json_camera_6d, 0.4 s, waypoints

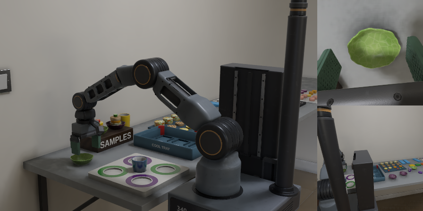R -281 164 1647, -1 98 22, -61 17 -77, 94. Base. Camera 609, 1 -97 -23
{"arm": {"position": [-0.281, 0.164, 1.647], "rotation": [0.789, 0.143, -0.597, -0.614, 0.169, -0.771], "gripper": 0.094}, "base": [0.000, 0.000, 0.000]}

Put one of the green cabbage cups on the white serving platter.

{"arm": {"position": [-0.299, 0.194, 1.667], "rotation": [0.789, 0.148, -0.596, -0.614, 0.174, -0.770], "gripper": 0.091}, "base": [0.000, 0.000, 0.000]}
